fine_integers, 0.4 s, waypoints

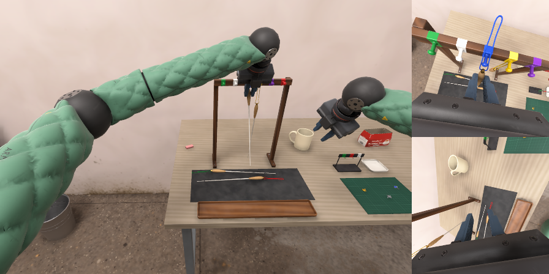R 707 -491 286, 50 -5 -86, -84 -29 -47, 32. L 863 -274 385, 50 -6 -87, -11 -99 1, 13. Camera 152 -20 665, 83 -11 -54, -13 -99 0
70680,-49090,28643,-22315,16838,-6459,3241,86254,-27442,38509,29974,-1645,8045,1329

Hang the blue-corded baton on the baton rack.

70727,-49094,28633,-22316,16841,-6455,3241,86470,-27452,37292,29972,-1642,8043,0
